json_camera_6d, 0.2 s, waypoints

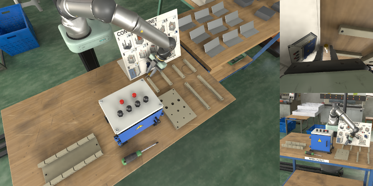R 65 -130 901, -42 61 68, 66 71 -23, 21. Base. Camera 750, 2 -47 -88
{"arm": {"position": [0.065, -0.130, 0.901], "rotation": [0.621, -0.355, 0.699, 0.664, 0.711, -0.229], "gripper": 0.021}, "base": [0.000, 0.000, 0.000]}

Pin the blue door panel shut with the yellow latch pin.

{"arm": {"position": [0.065, -0.130, 0.901], "rotation": [0.621, -0.355, 0.699, 0.665, 0.711, -0.229], "gripper": 0.000}, "base": [0.000, 0.000, 0.000]}
